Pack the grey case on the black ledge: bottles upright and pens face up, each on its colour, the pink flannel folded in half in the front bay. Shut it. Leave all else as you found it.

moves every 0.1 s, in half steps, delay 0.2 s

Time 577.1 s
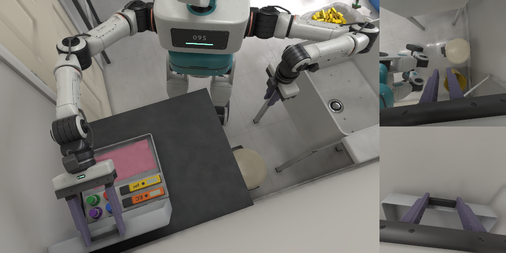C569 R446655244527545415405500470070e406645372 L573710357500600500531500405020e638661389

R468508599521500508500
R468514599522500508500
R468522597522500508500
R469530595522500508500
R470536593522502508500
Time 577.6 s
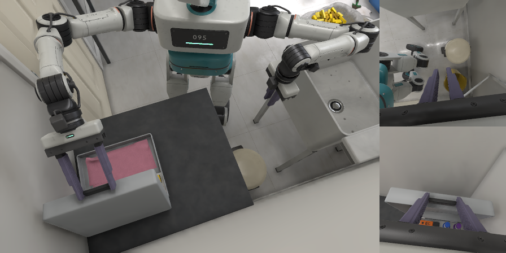C569 R437656271524562425405500470070e392641388 L573710357500600500531500405020e638661389

R471544590522500508500
R472550586522500508500
R472556581521500508500
R474562576522500508500e478512537
R475568572522500508500
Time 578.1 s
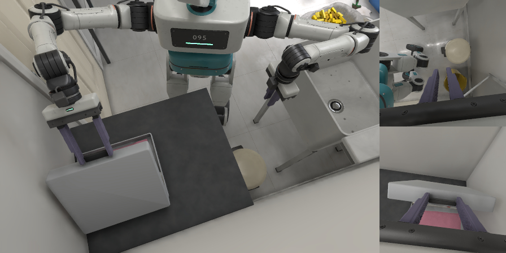C569 R429669295520576438405500470070e382646400 L573710357500600501531500405020e638661389

R477576566522500508500
R480580561522500508500
R481592557526500510500
R484600549528500510500
R487602536528500510500
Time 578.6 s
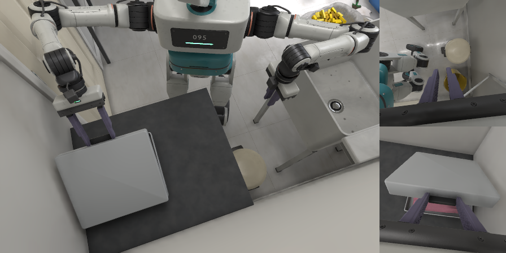C569 R424688313516585450405500470070e376653409 L573710357500600500531500405020e638661389

R490598526524500509500e504506484
R494580515515500506500e501506492
R498556506507500503500
R500540500
R501534498
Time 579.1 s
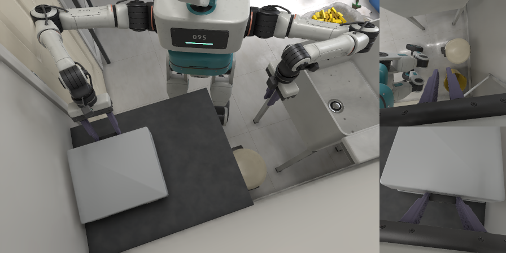C569 R421712322511594466405500470070e375657409 L573710357500600500531500405020e638660389

R501532496
R501536496
R501538496
R501538496
R501540496 L499502497500500500500
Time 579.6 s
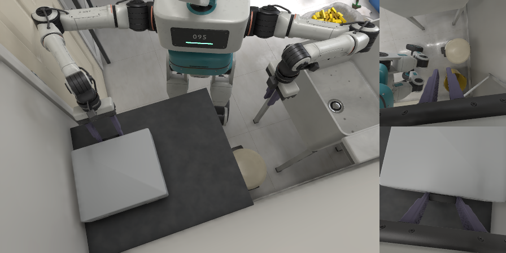C569 R420718323511593466405500470070e374659410 L573709357500600500531500405020e638660389

R501536496
R501524496
R501510496
R502508494
R502506494
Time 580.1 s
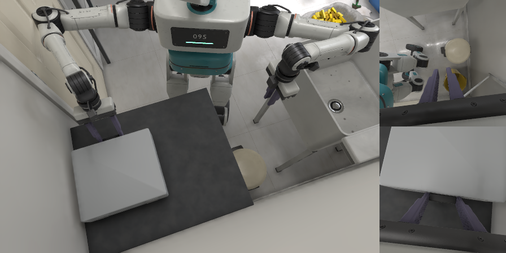C569 R420718323511593465405499470070e374659410 L573710358500600500531500405020e639661390

hold
hold
R502506494502500501525 L499500497500500500540
hold
hold
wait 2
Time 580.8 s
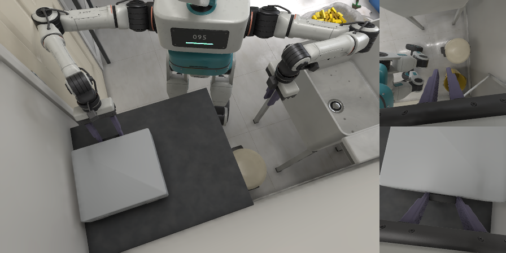C569 R420718323510594466405499470070e375659409 L573710357500600500531500405020e638661389

hold
hold
hold
R499482502
R498450512
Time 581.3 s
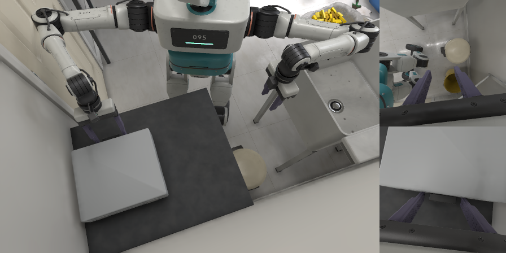C569 R420719323510594468405499470095e375659409 L573710357500600500531500405060e638661389

R493430525
R491426531e497484525
R490428533
R489428534
R490446528
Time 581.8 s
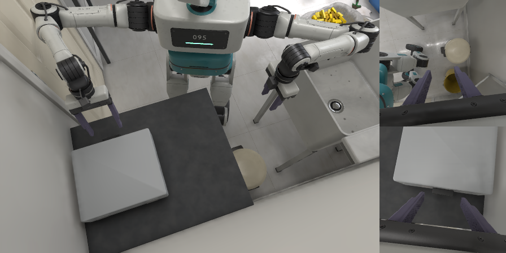C569 R419702329510594467405499470095e374656414 L573710357500600500531500405060e638661389

R495476513
hold
hold
hold
hold
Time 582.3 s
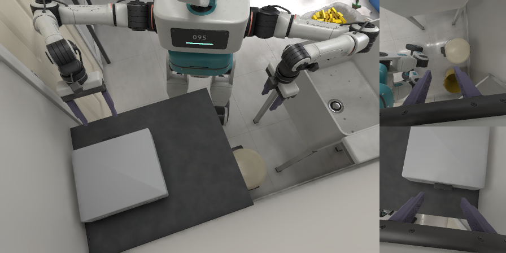C569 R417695333510594467405499470095e374656416 L573710357500600500531500405060e638661389

hold
hold
hold
hold
hold
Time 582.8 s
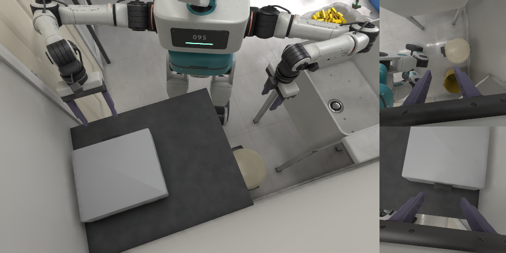C569 R417695333510594467405499470095e374656416 L573710357500600500531500405060e638661389

hold
hold
hold
hold
hold
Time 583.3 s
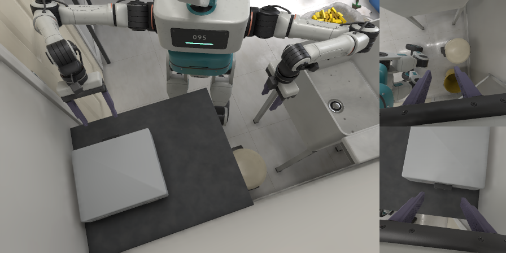C569 R417695333510594467405499470095e374656416 L573710357500600500531500405060e638661389

done
